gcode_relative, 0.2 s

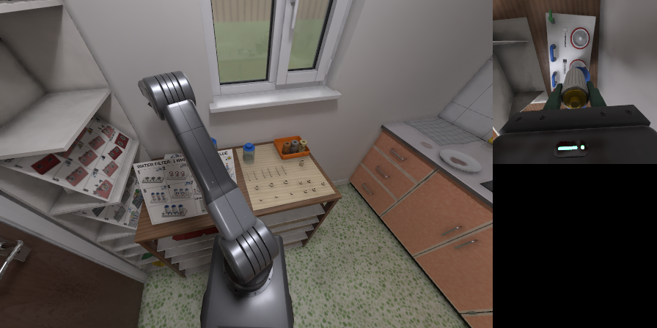R 649 363 270, 0 -1 -100, 97 25 0, 45. Base. Camera -87 4 777, 69 2 -72, 2 -100 0

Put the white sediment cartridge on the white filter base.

G91 G1 X2.0 Y41.9 Z-9.4 A0.0 B0.0 C0.0 S35.5
